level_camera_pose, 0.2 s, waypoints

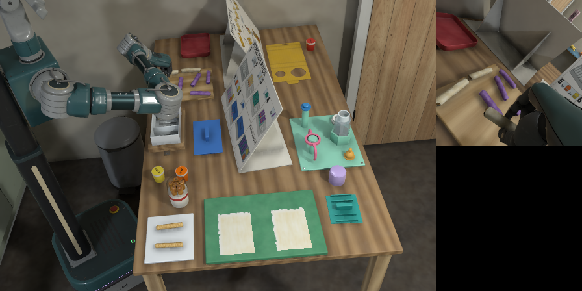R -308 1094 1512, 3 100 6, 93 -5 37, 6, tips 15 32 124, 15 60 126, 7 44 65, -10 41 58, -21 41 53. Base. Camera 1995, -6 71 71, 100 8 0
R423773628503600506593495537006t500500500i500500500m500500500r500500500l500500500 B500500500

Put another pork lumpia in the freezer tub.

R424773617504599511577489563000t501508498i501493498m500500499
